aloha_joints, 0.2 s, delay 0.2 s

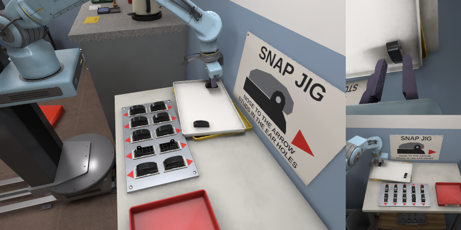R joints 26 62 13 64 -27 53 -19, 713 -230 48, 17 -2 -99, 13 99 0, 27. Torso joints 519. Camera 431 -810 442, 16 72 -68, 97 -23 -2
[0.457, 1.075, 0.229, 1.123, -0.475, 0.931, -0.333, 0.37, 0.519]

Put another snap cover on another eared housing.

[0.462, 1.099, 0.233, 1.111, -0.468, 0.912, -0.334, 0.02, 0.519]
